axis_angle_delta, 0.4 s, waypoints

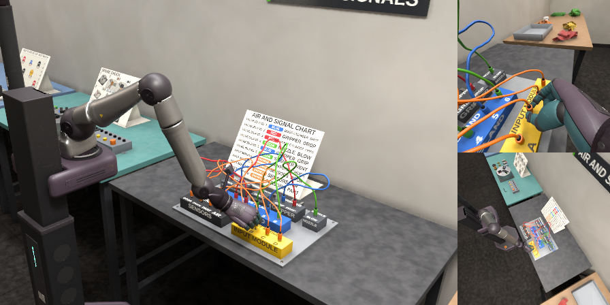R 396 -513 891, 64 6 -77, 8 -100 0, 2, tips 16 35 124, 16 59 126, 7 45 62, -10 43 56, -22 42 51. Base. Camera -658 -1323 1726, 68 61 -40, 67 -74 2

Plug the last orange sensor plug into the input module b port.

position: 0.0 0.0 -0.9; rotation: -0.51 0.85 -0.16 0.4; gripper: 0.0; thumb: 0.2 1.1 -0.4; index: 0.2 -1.0 -0.3; middle: 0.0 0.0 0.0; ring: 0.0 0.0 0.0; little: 0.1 -0.1 0.1
base: 0.0 0.0 0.0
